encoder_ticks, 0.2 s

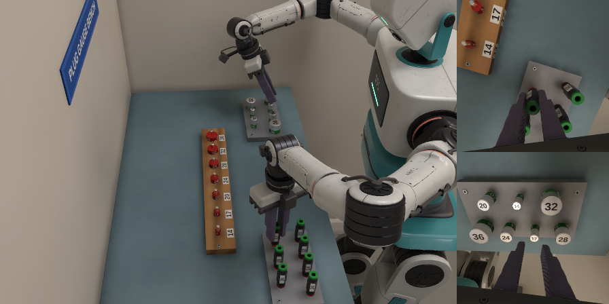R joints 88 59 -94 90 -77 106 -147, 383 -354 84, -43 1 -90, -1 -100 0, 28. L joints 115 53 -123 125 -84 71 10, 367 223 75, 0 0 -100, -83 -56 0, 19. Torso joints 388. Base. Camera 416 1013 991, 6 -76 -65, -100 -8 0
3054,2714,978,3074,1170,3252,378,28,3358,2647,646,3467,1088,2856,2167,19,388,0,0,2048

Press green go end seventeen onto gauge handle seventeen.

3054,2714,978,3073,1170,3252,377,28,3355,2602,678,3411,1128,2871,2108,9,388,0,0,2048
